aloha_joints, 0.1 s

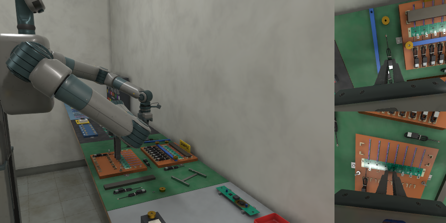R joints 52 10 -86 109 -127 99 91, 413 56 37, 0 0 -100, 6 -100 0, 15. L joints 73 39 -97 89 -104 72 54, 630 248 52, 0 0 -100, 1 -100 0, 14. Torso joints 814. Base. Camera 153 -1203 565, 38 90 -22, 92 -39 1
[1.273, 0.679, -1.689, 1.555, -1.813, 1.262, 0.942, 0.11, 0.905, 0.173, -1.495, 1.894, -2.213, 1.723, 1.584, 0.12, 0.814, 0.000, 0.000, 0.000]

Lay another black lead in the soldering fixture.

[1.293, 0.759, -1.686, 1.710, -1.823, 1.298, 1.011, 0.00, 0.924, 0.287, -1.495, 1.961, -2.190, 1.693, 1.481, 0.14, 0.814, 0.000, 0.000, 0.000]
